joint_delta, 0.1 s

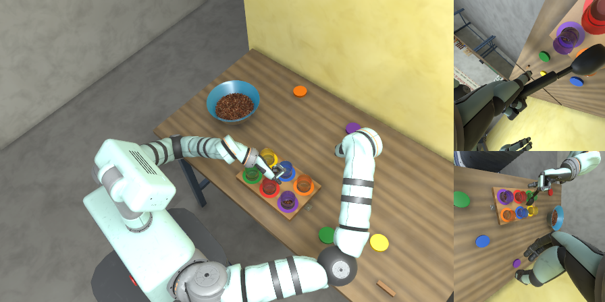R joints 82 54 -41 77 120 -104 -50, 618 -215 328, 61 -20 -77, -24 88 -41, 26, tips 13 20 104, 17 59 105, 4 59 105. L joints 50 22 -38 117 55 -70 -63, 495 -68 241, 92 -33 -20, 38 85 37, 0, tips 55 -81 66, 19 -34 51, 4 -36 46. Torso joints 266. Base. Camera 58 -500 1292, 26 49 -83, 76 -63 -13

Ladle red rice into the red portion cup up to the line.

R500500500500500500500499t500500500m500500500 L448566566531508517512500t500500501i500498497m500496498 B500500500
